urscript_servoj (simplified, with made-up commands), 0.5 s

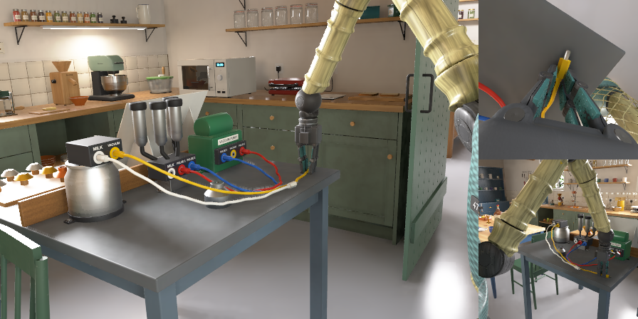R joints 160 27 -47 118 -4 -29 66, 421 -685 21, 0 1 -100, -90 43 0, 16. Torso joints 535. Camera 626 769 433, 2 -97 -25, -100 -1 -4
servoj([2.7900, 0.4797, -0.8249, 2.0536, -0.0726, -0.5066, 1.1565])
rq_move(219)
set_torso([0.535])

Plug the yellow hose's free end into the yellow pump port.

servoj([2.8198, 0.4538, -0.8062, 2.0107, -0.0951, -0.5887, 1.1373])
rq_move(255)
